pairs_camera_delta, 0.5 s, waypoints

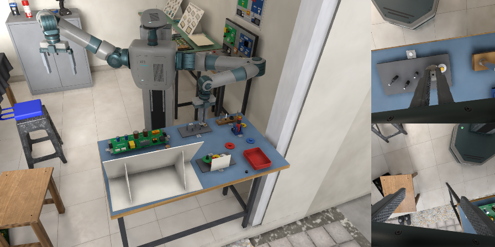R -671 -283 1453, -3 80 60, 100 5 -2, 128. L 101 -16 1626, -3 80 60, 93 -19 30, 13. Base. Camera 1013, 3 -80 -60

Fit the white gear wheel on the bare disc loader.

R: position x=+0 y=+0 z=+0 rotation rx=-0.1 ry=+0.0 rz=+0.0 | L: position x=-1 y=+3 z=+1 rotation rx=-0.1 ry=+0.0 rz=+0.0 grip=-13 | base forward=+0 left=+0 turn_left=+0.0
